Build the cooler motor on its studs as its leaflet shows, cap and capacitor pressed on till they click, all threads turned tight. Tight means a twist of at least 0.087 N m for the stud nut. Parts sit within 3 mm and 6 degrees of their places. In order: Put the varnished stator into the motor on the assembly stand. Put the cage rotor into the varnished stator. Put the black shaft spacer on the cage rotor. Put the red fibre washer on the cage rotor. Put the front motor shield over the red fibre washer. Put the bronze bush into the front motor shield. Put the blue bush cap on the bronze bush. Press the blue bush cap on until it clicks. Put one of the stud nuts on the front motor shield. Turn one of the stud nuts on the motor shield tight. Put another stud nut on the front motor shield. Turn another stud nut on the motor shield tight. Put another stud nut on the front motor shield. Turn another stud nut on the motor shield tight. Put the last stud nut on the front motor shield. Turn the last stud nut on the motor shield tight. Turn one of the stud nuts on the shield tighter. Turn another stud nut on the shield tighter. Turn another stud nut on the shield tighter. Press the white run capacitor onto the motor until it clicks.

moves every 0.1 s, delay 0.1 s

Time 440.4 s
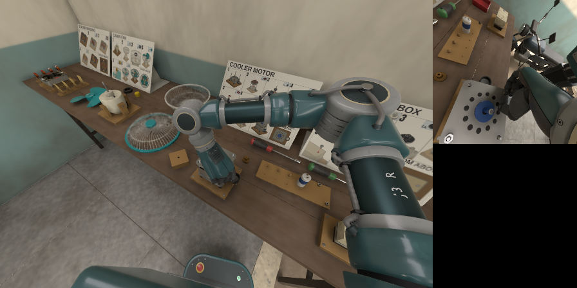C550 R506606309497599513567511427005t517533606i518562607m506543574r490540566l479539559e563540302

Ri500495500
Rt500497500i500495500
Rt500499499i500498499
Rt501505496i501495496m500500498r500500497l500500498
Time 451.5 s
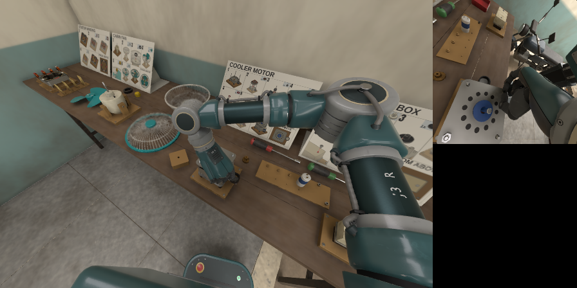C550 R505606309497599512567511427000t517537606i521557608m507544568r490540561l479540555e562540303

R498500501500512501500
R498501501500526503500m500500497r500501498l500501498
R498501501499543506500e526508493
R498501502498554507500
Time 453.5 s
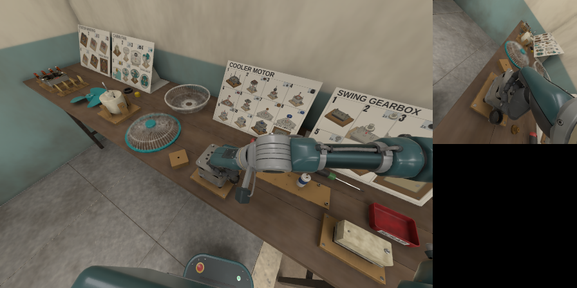C550 R506606310497599513418491557000t518537605i518557608m507545563r490543556l478542551e607547275

R500501500500510502500
hold
hold
R499499499
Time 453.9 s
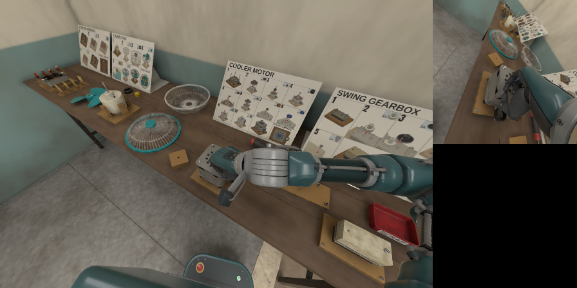C550 R506607310497599513433488573000t518536605i519557608m507545563r490543556l478542551e606560276

R499498499
hold
R499498499
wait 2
R499499499500496499500t501505498i501493496
R499500500500490499500t500500499i500499500
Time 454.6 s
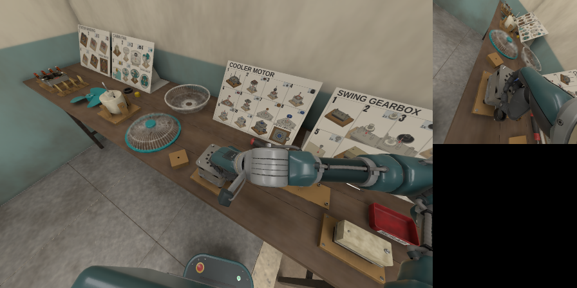C550 R506606310497599513433489573000t518536605i520557608m507545563r490543556l478542551e606559275

R499501499501479497500t500499500i500501500e506485494
R499501499501469496500t500498500i500502500
R499500500501463496500t500497501i500502499
R499499500501462496500t500497500i500502499
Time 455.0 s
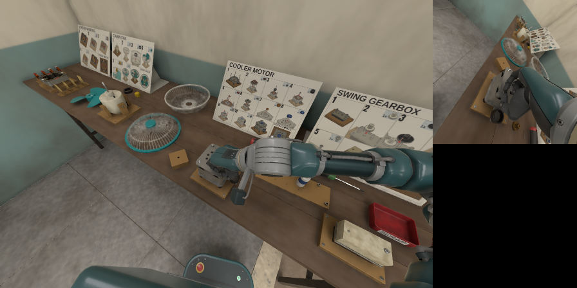C550 R506607310498599512415492551002t518535605i519559609m507545563r490543556l478542551e607554274

R498499500502463496500i500502499
R497499500502463496500
R498499500501458495500i500501500m500500501
R498499499501453494500i499501500m500499505r500500503l500498504e478505524
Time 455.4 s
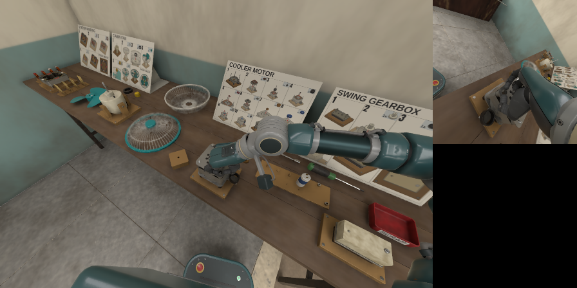C550 R505606310498599513400498499006t518532605i520561608m507545563r490543556l478542551e605549277

R497499499501448494500t500499501m500498507r500499504l500499503
R497500498502444493500m500499507r500498507l501498506e463502532
R497501498502441493500i499500500m500500506r500499504l501499504
R498500498502440493500r500500503l501499504
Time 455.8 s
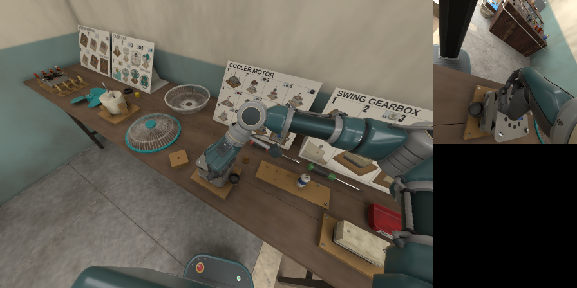C550 R505607310497599513427507432006t518532606i519562608m507543570r490542560l478540555e593552288

R498500498502440492500r500500502l500500502e453492526
R499500498503441491500m499500501r500500502
R499500498503441491500l500500501e455486518
R500501498503440491500m500500501r500499501e458475513
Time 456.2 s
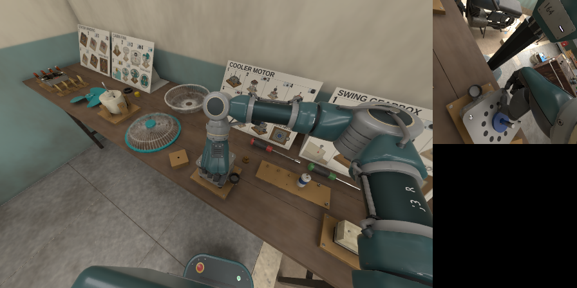C550 R505606309496599513506513401006t518532606i518562608m506544573r490541564l479539559e575549299

R500500498502451493500r500499501e467467507
R500500499501474496500
R500500500
hold
